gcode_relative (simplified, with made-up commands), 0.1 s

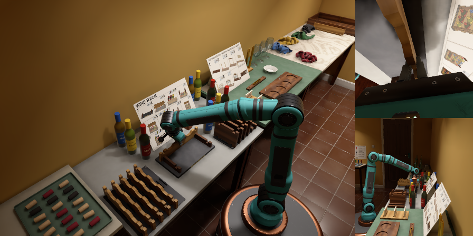R 584 215 56, 3 -35 -94, 100 7 0, 14. Base. Camera -162 917 1085, 57 -52 -64, -67 -74 1

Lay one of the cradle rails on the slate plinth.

G91 G1 X-0.1 Y-0.1 Z-0.4 A0.0 B0.0 C0.0 S25.7
